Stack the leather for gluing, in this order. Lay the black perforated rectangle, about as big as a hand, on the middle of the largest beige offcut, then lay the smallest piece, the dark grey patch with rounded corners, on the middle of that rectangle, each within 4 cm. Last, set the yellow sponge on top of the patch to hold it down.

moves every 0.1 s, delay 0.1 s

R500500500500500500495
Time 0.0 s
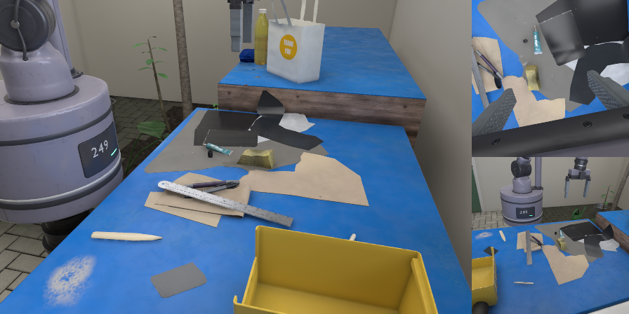C528 R507548485500600500524500597110e434455463

R499505502
R498513505500499500484
R497525508500497500500
R496536511500496500474
R494542514500496500500
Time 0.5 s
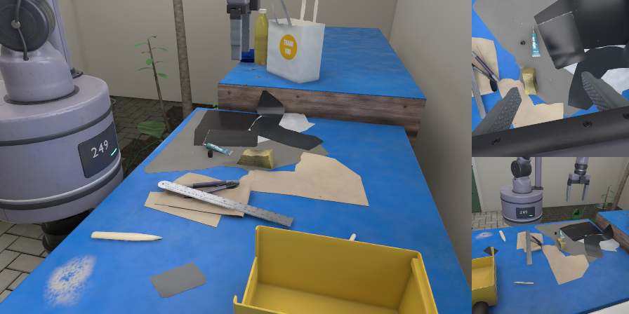C528 R506557487500600500522500598085e436457465

R494544515500495500489
R494545515501495499500
R494545515501495499491
R493545515500496499500
R494545515500496499490
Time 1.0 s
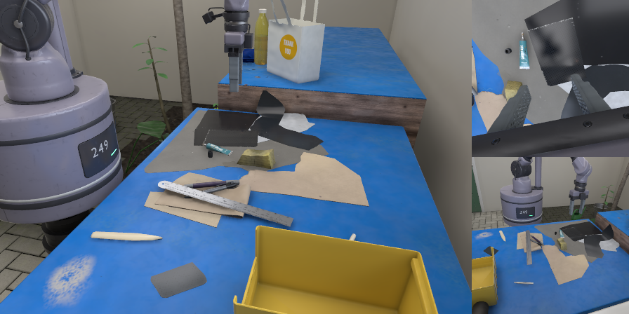C528 R503581495500600500513500599063e443464471

R494545514501496500500
R495545513501496500497
R497539510501497499500
R498529506501498499500
R499517502
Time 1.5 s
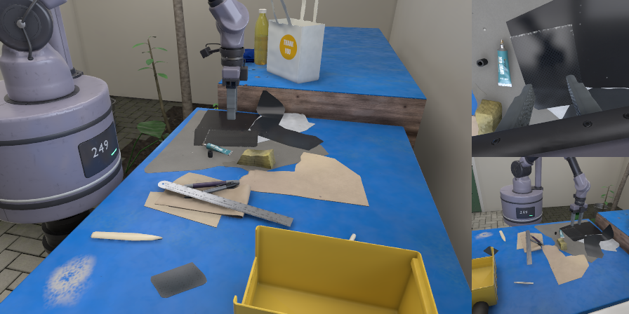C528 R500604502500600500507500600050e452475479

R500507501
hold
hold
R500501500
R500510500
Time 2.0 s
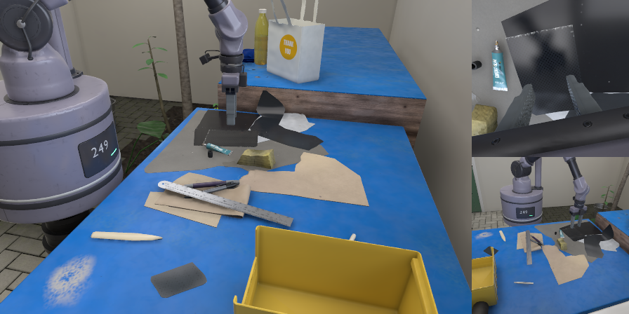C528 R500607502500600500506500600050e453478480

R500519500
R500525500
R500526500
R500521500
R500513500
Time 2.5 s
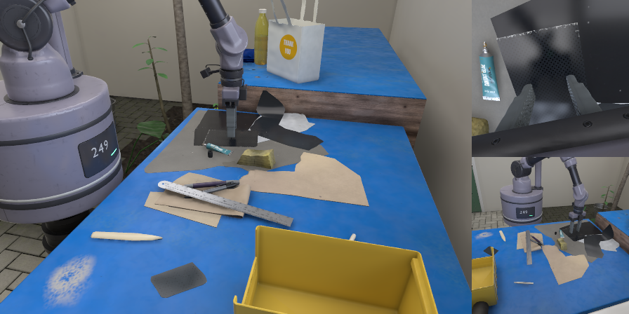C528 R500619502500600500506500600050e457485482

R500509499
R500507500
R500504500
hold
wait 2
R500503500500499500490
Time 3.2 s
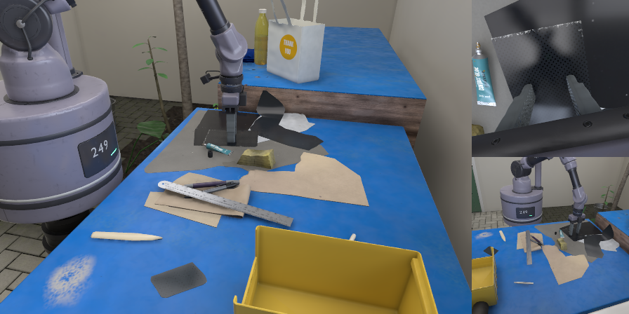C528 R500622502500600500506500600050e459488483

R500502500500499500490
R500502500500500500490
hold
R500502500500500500490
R500502500500500500490
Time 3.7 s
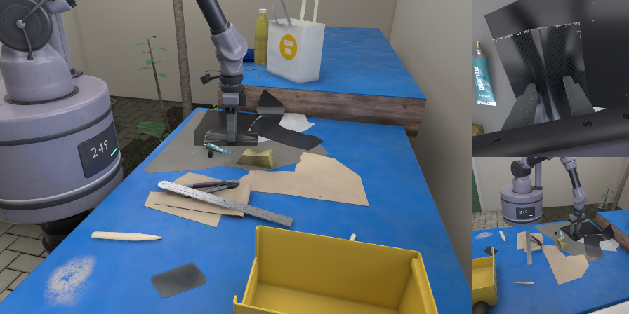C528 R500622502500600500506500600041e459488483

R500502500500500500490
R499502500500500500490
R499502500500500501490
R500502500500500501490
hold
R499502500500500500490
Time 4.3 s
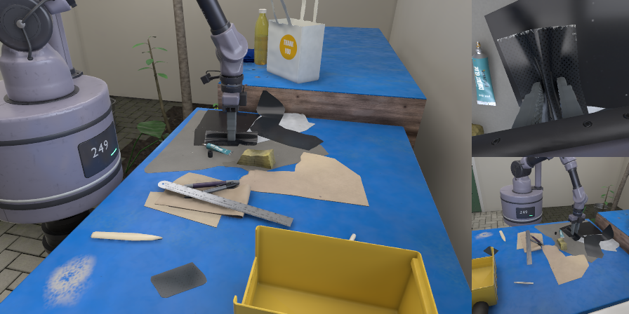C528 R500622502500600500506500600022e459488483

R500502500500500500490
R500502500500500500490
hold
R499502500500500500491
R499502500500500500494
hold
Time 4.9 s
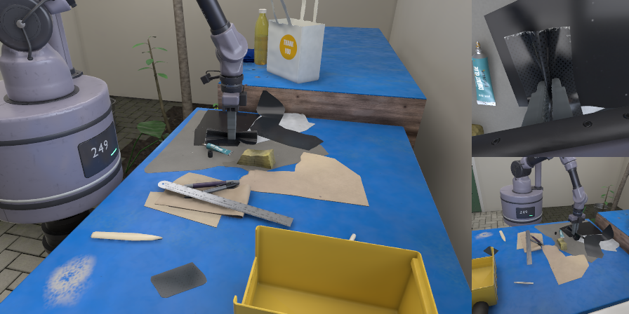C528 R500622502500600500506500600008e459488483

hold
R500490500
R500476500500499500500
R500461500500498500495
R501453498500498500500
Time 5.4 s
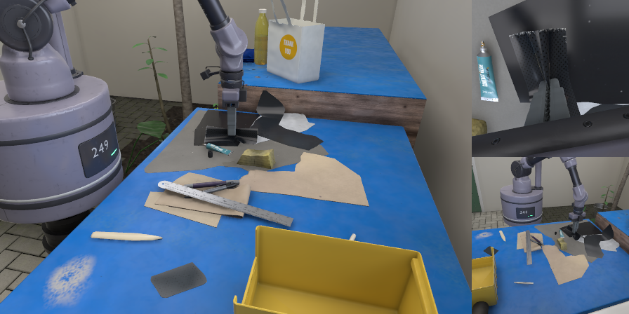C528 R500617502500600500505500600003e457484482

R507454491499497500500
R515461481499496500500
R524476471500497500500
R531490464500497500500
R534498461499497500500
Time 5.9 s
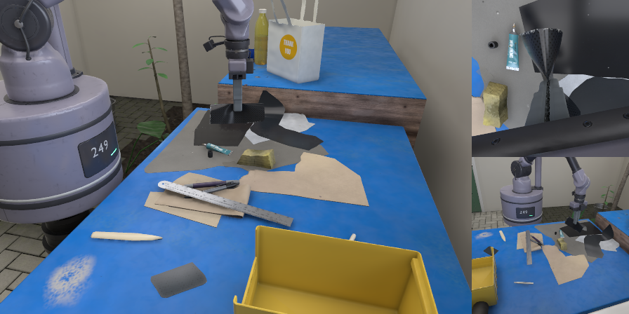C528 R506596495501600501500499600003e451472474

R534500460499497499500
R534501461499497498500
R534501461499497498500
R533501460500498499500
R533501460500498499500
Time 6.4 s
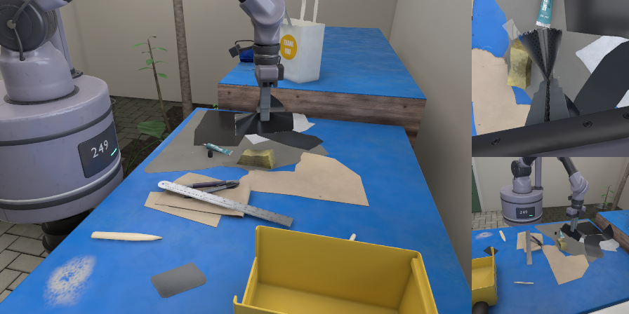C528 R525595474502600500494500600003e460480462

R534502460499497499500
R534502461499497498500
R534504461500497498500
R533508462500497499500
R528520467499498499500
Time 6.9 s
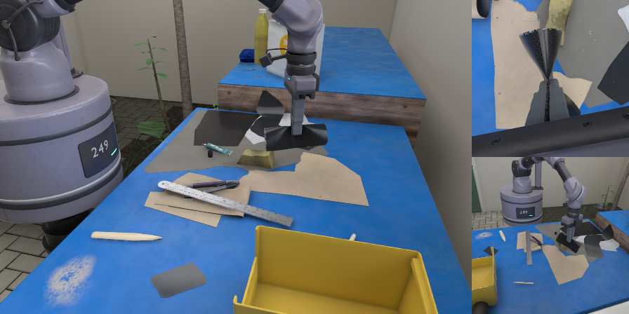C528 R543596452502600501489499599003e469494451

R522530475499498498500
R513531487
R505526495
R501514500
hold
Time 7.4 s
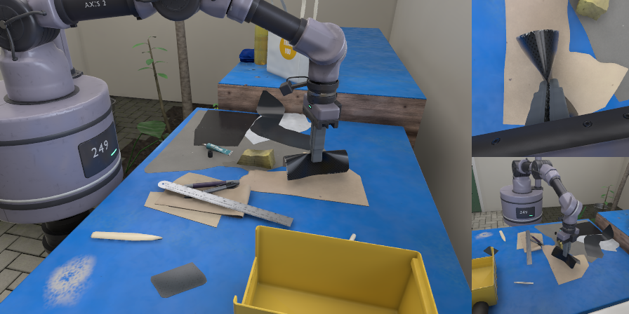C528 R552609441503600501486500599003e475515445

R500500501
hold
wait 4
R500507500
R500514500
R501518500
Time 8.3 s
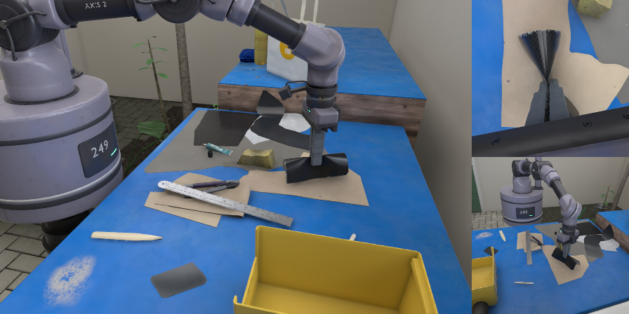C528 R552611441504600501486500599003e475516445

R500518500
R500517500
R500514500
R500509500
hold
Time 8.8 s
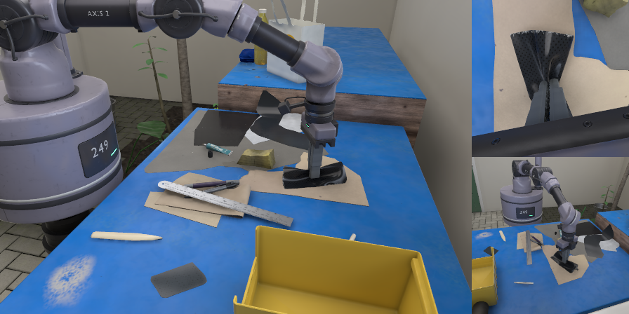C528 R552620442503600501486500599003e476524445

hold
hold
R500501500500500500540
R501501500500500500540
R501500500500500500540
R500501500500500500540
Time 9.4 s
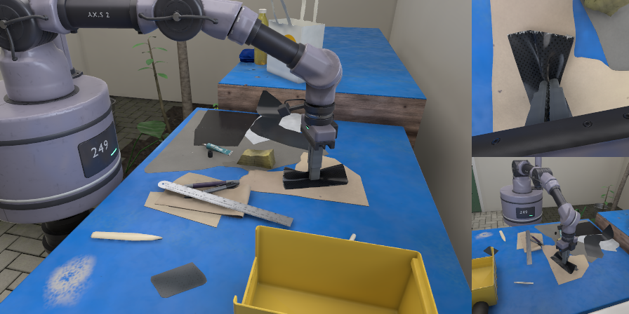C528 R553621442504600501486500599003e476524445

R500501500500500500540
R500500500500500500529
hold
hold
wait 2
R499487500
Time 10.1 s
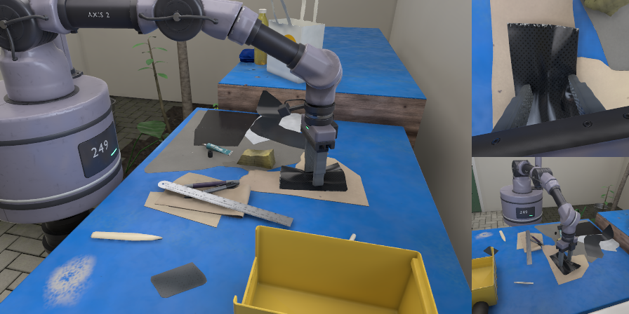C528 R553621442504600501486500599056e476524445

R498473499500499500500
R493463494500497501500
R487461487500495501496
R477472476500495501500
R468487466500496501494
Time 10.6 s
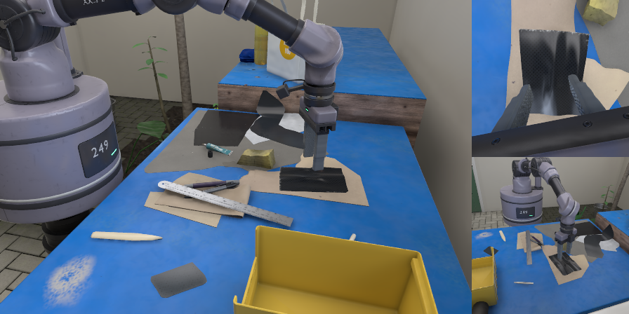C528 R550607439504600501482500598056e474509444

R464496461500496501500
R463499460499496502497
R463500460499495502500
R464500460499495502497
R464500460500496501500
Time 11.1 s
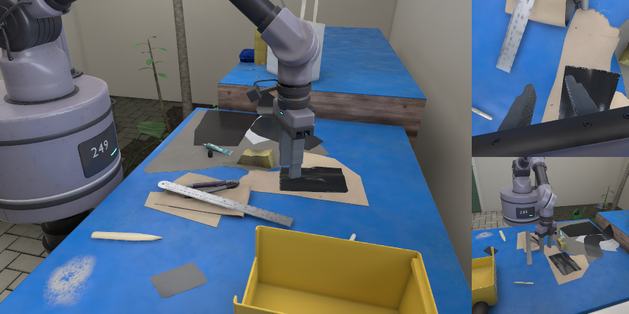C528 R532603418503600501474500596047e465490433

R463500461500496501500
R463500460499496502500
R464501460499495502495
R464501460499495501500
R464500460499496501497
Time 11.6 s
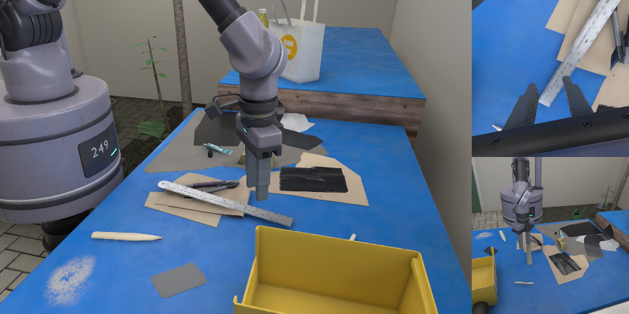C528 R512603397502600501466500594039e456482420

R463500460499496502500
R464500460499496501500
R464501460500496501500
R464502460500496501494
R465508461499495502500
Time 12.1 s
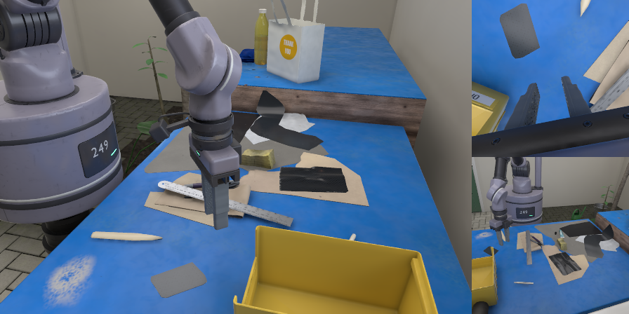C528 R493603375501600501458500591036e447479408

R468514465499495502500
R479519476
R490521488
R496514497
R499505499499500500500
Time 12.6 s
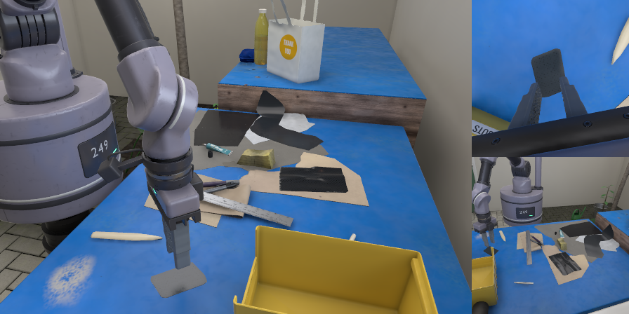C528 R480611360500600501453499588030e442484398

hold
hold
R500510500
R500521501
R500521500
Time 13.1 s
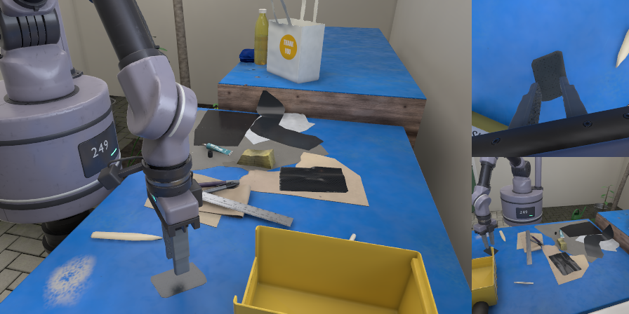C528 R479614360500600500453500588030e443486397

R500516500
R499512501
R500509500
R500505500
hold
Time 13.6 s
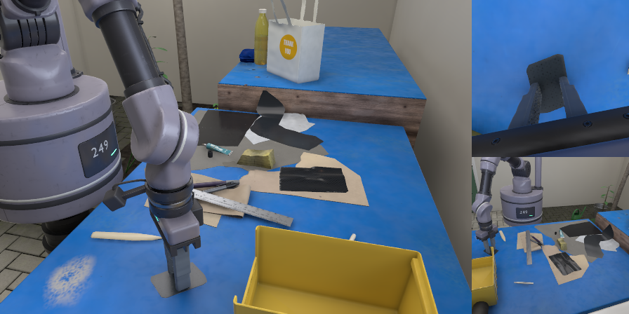C528 R479622360500600500453500588030e445491395

R500503500
hold
R500503500500500500490
R500504500500500500490
R500504500500500500490
hold
R500504500500500500490
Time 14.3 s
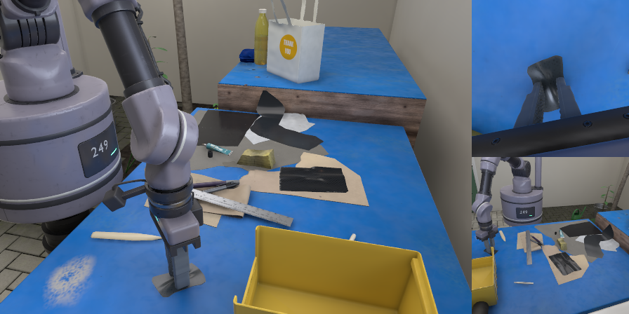C528 R479622360500600500453500588020e445491395

R500504500500500500490
R500504500500500500490
hold
R500504500500500500495
R500504500500500500495
R500504500500500500495
hold
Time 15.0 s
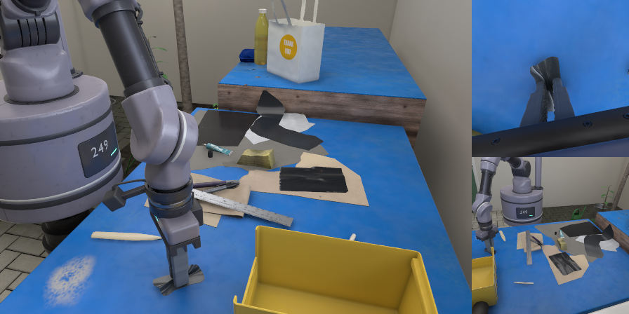C528 R479622360500600500453500588011e445491395

hold
hold
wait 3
R500491500
R500476501500501500500
R502461503500503500495
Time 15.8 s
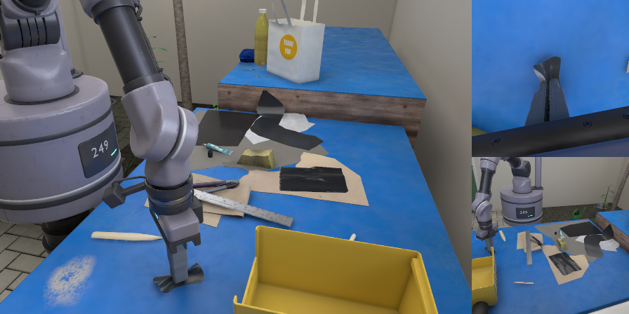C528 R479619360500600500453500588003e444490395

R507455508500506500500
R519466520501507500500
R530481532501507500500
R536493539501506500500
R537498540501506499500
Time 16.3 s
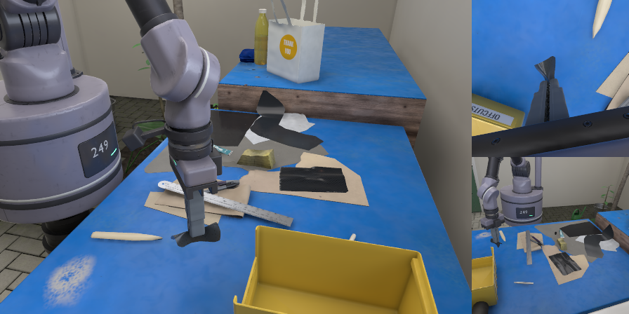C528 R489603370500600499463501593002e444478405

R537500540501506499500
R537501540501506499500
R537501540501506499500
R537501540501506499500
R537501540501506498500
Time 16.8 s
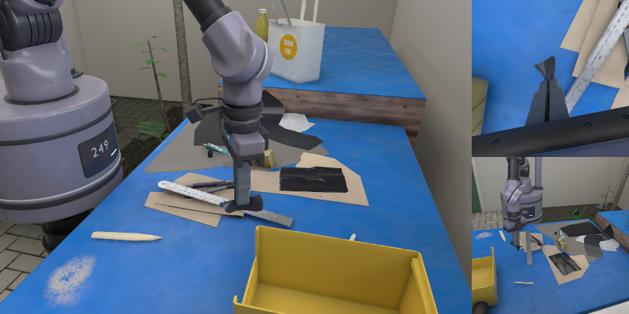C528 R508603392501600500474500597002e454480417

R537502541501506498500
R537501540500506499500
R537501540500506499500
R538501540501505499500
R537501540501505498500
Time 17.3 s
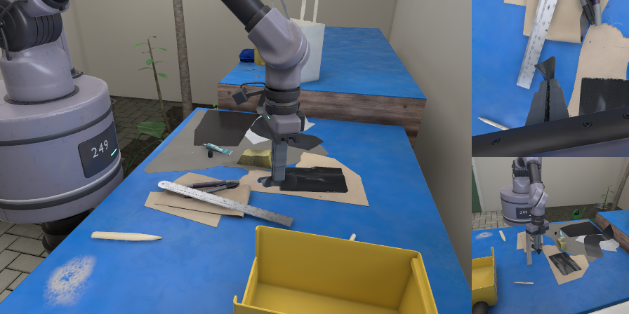C528 R528603414501600499485501599002e463488430

R537501540501506498500
R537502540501506499500
R537506539501506499500
R534511536501506498500
R524517525
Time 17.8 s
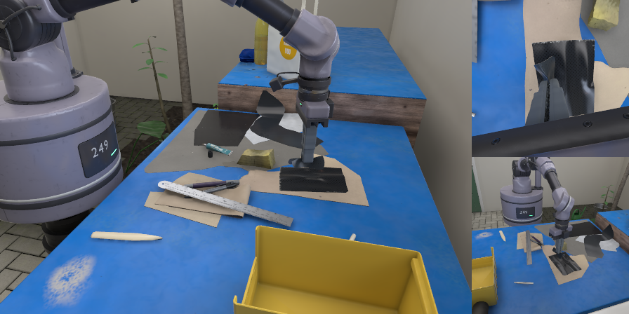C528 R547605436502600500496500600002e472503442

R513520513
R505514505500501499500
hold
hold
R501500499
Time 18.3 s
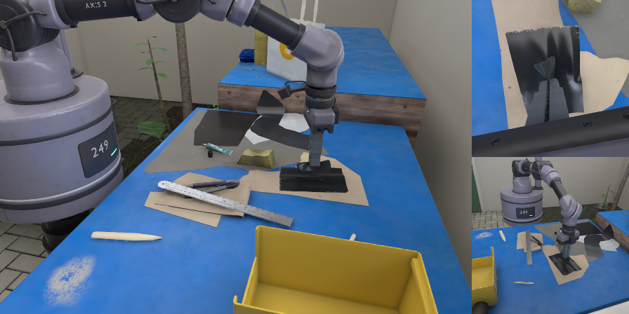C528 R552611442503600500498500600002e475516446

hold
hold
R500506500
R500513500
R500517500
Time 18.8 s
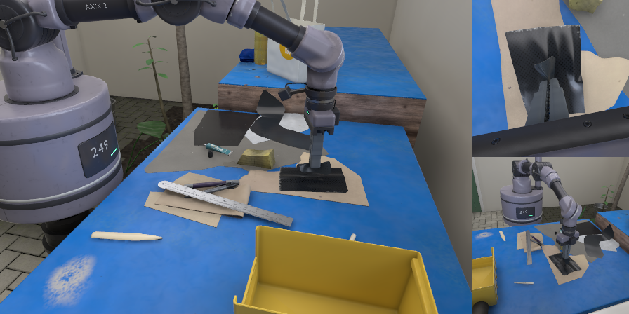C528 R552613441503600500498500600002e475517446

R500516500
R500515500
R500513500
R500508500
hold
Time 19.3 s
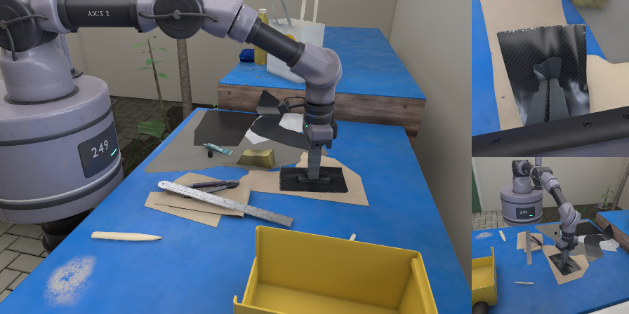C528 R552621441503600500499500600002e476523446

hold
R500500500500500500540
R500500500500500500540
R500500500500500500540
R500500500500500500540
R500500500500500500534
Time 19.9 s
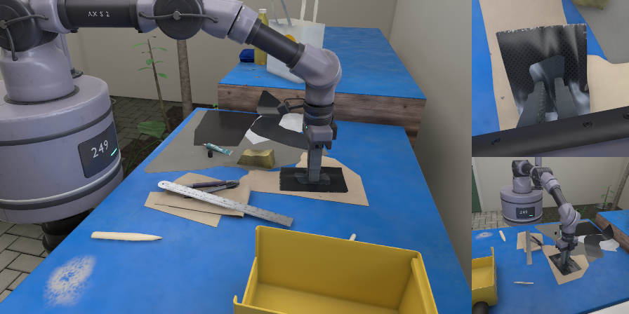C528 R552621441503600500498500600027e476524446

hold
hold
hold
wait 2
R500487500
R499474500500501500503
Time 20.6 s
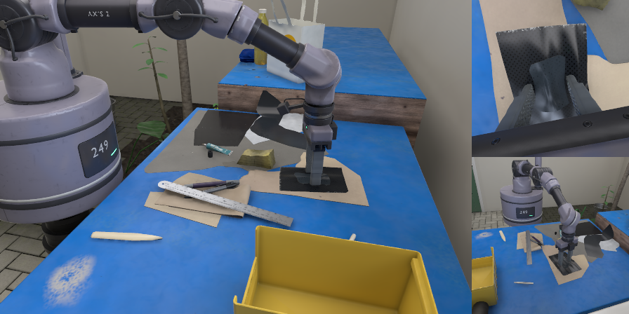C528 R552621441503600500498500600050e476524446

R492464503500505500503
R485461508500509500507
R472471516500509501500
R461484522500508501508
R455493525500508501500
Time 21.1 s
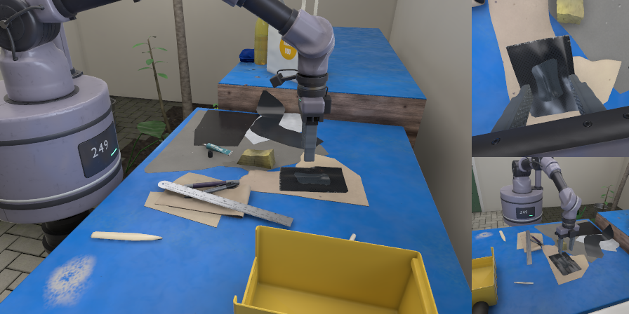C528 R546604445504600499509500600057e471500448

R454497526500508501505
R454500526501508501500
R457504525501507502500
R468509519500506502500
R481513511500505501500
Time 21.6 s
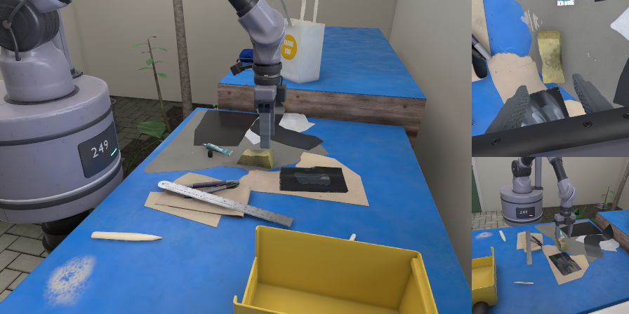C528 R522603458504600499523500597068e461480455

R491510505
R497504502501500501503
hold
hold
hold
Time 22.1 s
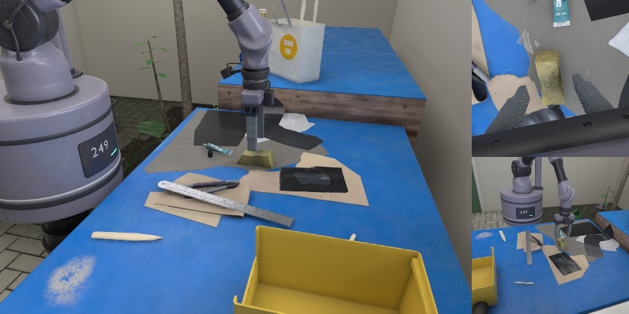C528 R517607461503600499527500596068e461479457

hold
hold
hold
R501509500500501500500
R501518500500502500500
R502523499500502500500
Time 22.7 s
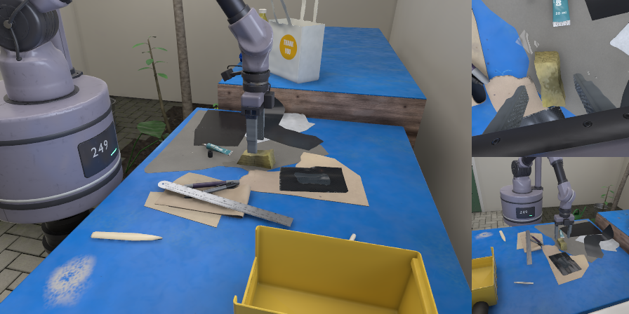C528 R517609461503600499528500596071e462481457

R502523499500502500500
R501520500
R501515500
R500508500
R500502500
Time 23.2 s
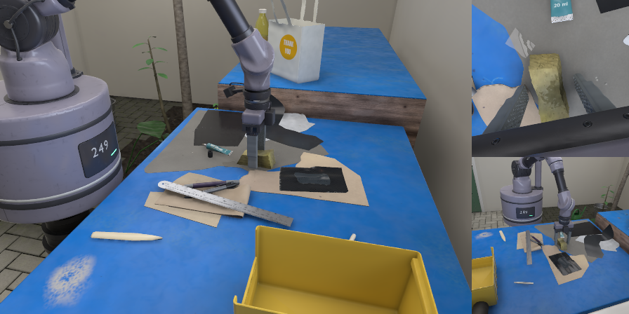C528 R517620461503600499530500595071e466489457

hold
R500500500500500499460
R500500500500500500460
R500500500500500500460
hold
